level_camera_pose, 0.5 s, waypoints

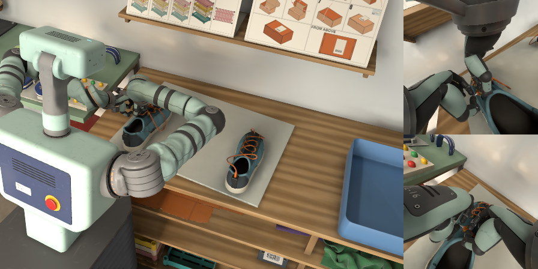R -189 1019 1144, -27 96 -10, 39 20 90, 0, tips 15 30 91, 16 45 92, 5 37 53. L -209 1019 1156, 40 91 4, -41 22 -88, 0, tips 15 -29 90, 16 -46 91, 5 -37 59. Base. Camera 1123, 4 70 72, 100 -5 0
R453755536473596490539520590000t500500500i500500500m500500500 L448755539540591504459522412000t500500500i500500500m500500500 B500500500

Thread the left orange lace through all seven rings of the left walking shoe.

Rt501510494i502490494 L448755539540591504459522412006t500502501i499494500m500500503
